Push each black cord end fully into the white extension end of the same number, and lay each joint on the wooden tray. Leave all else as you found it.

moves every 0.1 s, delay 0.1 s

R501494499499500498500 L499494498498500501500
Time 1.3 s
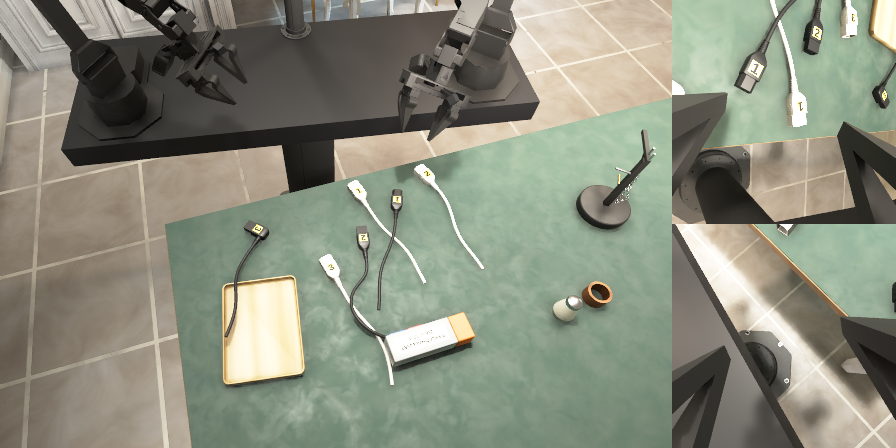C559 R448659426555582483482491402066 L538673410465578448409459500066

R503494497497497499500 L497493496500497503500
R506495494494492500500 L494493492503492505497
R509497489488482503500 L490494487509483510500
R513501483482471506500 L485497482515473515500
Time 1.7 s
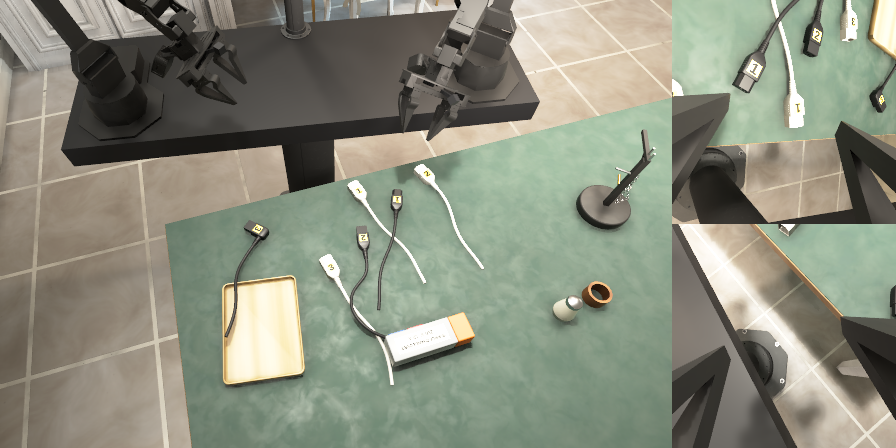C559 R448659426555582483487488402066 L537672409465578448410456495063

R515505479477462509500 L482500478519464518500
R516508478474457510500 L480502475522458520496
R517510478473454510500 L479503473522455520500
R519511479473452510500 L479504472522454519500
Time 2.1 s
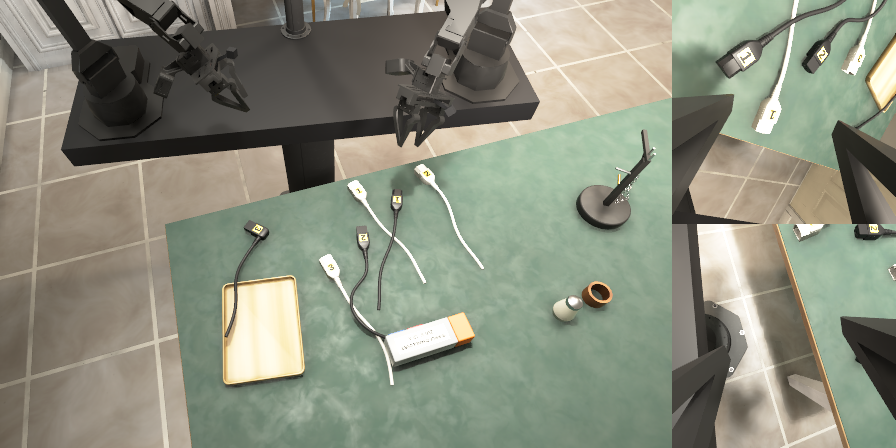C559 R452662420552584485531464412066 L533674403469583453432446451059

R520511478473451509500 L479505472521452518500
R520511477474451509500 L479506471520451517496
R520511476474451508500 L479506471518450517500
R520512476474451507500 L480507471517449516500
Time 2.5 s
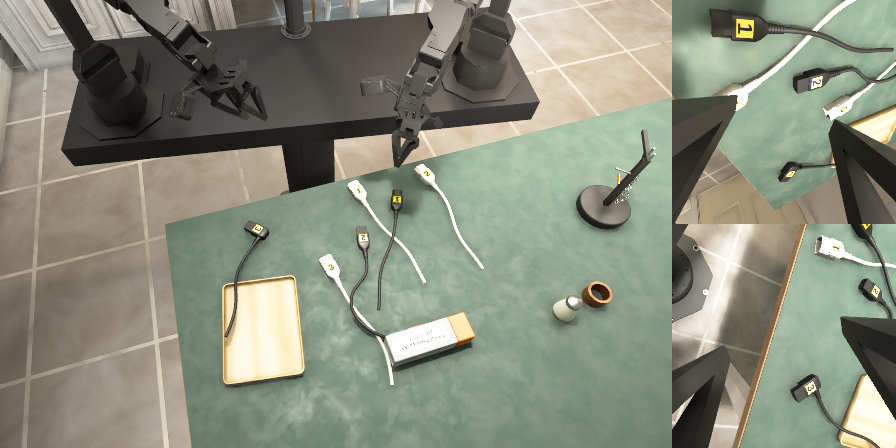C559 R457667414550586488575450456066 L527677395477588459481455413055

R519512476475450506500 L480507471515448515500
R519513476475449506500 L480507471514448513496
R518513475476449505500 L479506472513447512500
R518513476476449504500 L479506472512447512500
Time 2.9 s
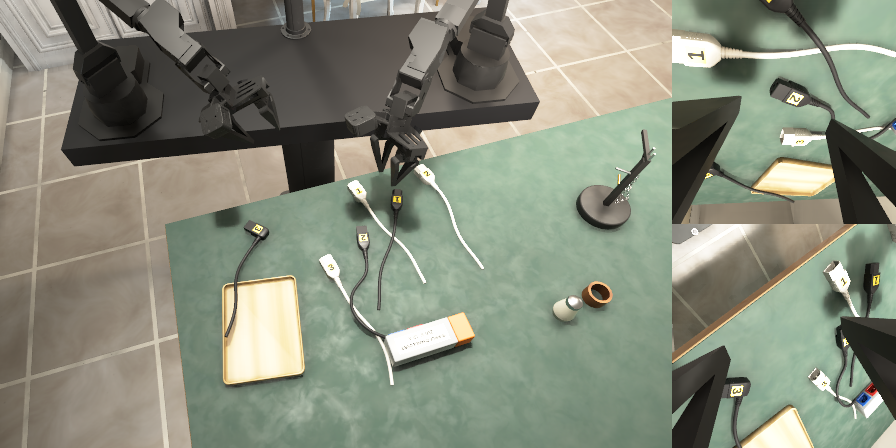C559 R462673408548587492587454519066 L521681387485592465541474413051

R518514476477449503500 L479507472510446511500
R518515476477449502500 L479507472508445510495
R518516476477448501500 L480508472507446509500
R518516476477448501500 L481510473505448508500
